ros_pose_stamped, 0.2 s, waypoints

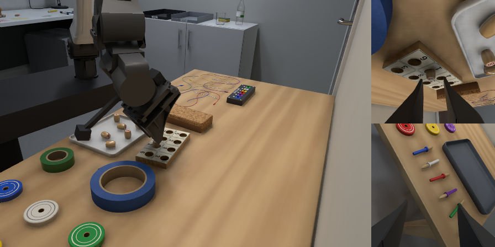R 310 -379 76, 60 49 -63, 80 -43 43, 75. L 444 194 39, 13 58 -80, -97 22 0, 31. Camera 819 -193 347, -53 71 -46, 79 62 4
right_pose: {position: {x: 0.3097, y: -0.3794, z: 0.0764}, orientation: {x: -0.726, y: -0.535, z: -0.431, w: 0.022}}
right_gripper: {position: 0.0750}
left_pose: {position: {x: 0.4437, y: 0.1940, z: 0.0393}, orientation: {x: -0.592, y: 0.743, z: 0.196, w: 0.245}}
left_gripper: {position: 0.0309}

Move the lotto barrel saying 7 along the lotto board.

left_pose: {position: {x: 0.4429, y: 0.1940, z: 0.0334}, orientation: {x: -0.599, y: 0.737, z: 0.198, w: 0.242}}
